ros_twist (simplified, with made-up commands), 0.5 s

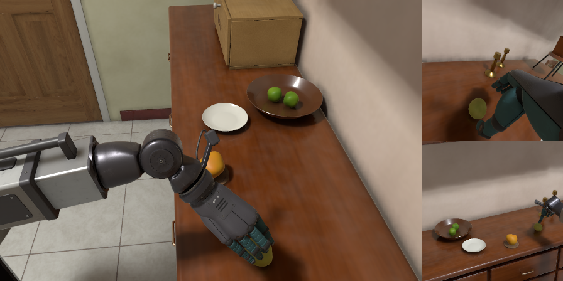R 627 361 112, 18 31 -93, 95 -31 8, 79, tips 15 0 122, 21 95 122, 4 94 123, -12 96 120, -28 94 102. Camera 725 -1 671, -32 67 -67, 90 44 0

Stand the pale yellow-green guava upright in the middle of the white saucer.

twist: {linear: {x: 0.023, y: -0.013, z: -0.020}, angular: {x: 0.00, y: 0.00, z: 0.00}}
gripper: {position: 0.079}
thumb: {thumb_x: 0.000, thumb_y: 0.000, thumb_z: 0.000}
index: {index_x: 0.000, index_y: 0.000, index_z: 0.000}
middle: {middle_x: 0.000, middle_y: 0.000, middle_z: 0.000}
ring: {ring_x: 0.000, ring_y: 0.000, ring_z: 0.000}
little: {little_x: 0.000, little_y: 0.000, little_z: 0.000}
